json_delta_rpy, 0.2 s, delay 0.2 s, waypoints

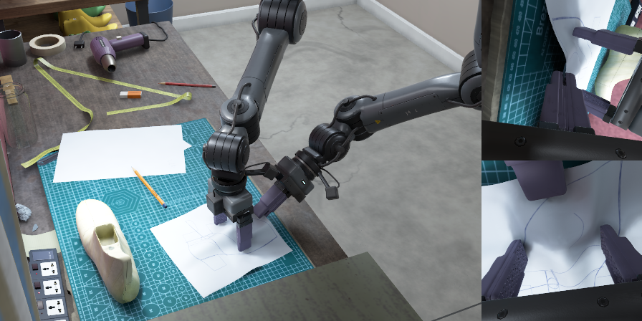R 366 18 789, -5 0 -100, 0 100 0, 82. L 295 18 808, 84 0 -54, 54 0 84, 2. Base. Camera 846 769 1640, -44 -67 -60, -84 55 1

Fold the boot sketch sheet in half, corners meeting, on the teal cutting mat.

{"right": {"position": {"x": -1.1, "y": -1.7, "z": 2.0}, "rotation": {"roll": 0.1, "pitch": -0.3, "yaw": 0.0}}, "left": {"rotation": {"roll": -0.2, "pitch": 0.1, "yaw": 0.4}, "grip": 0.00}, "base": {"forward": 0.2, "left": 0.3, "turn_left": 0.0}}
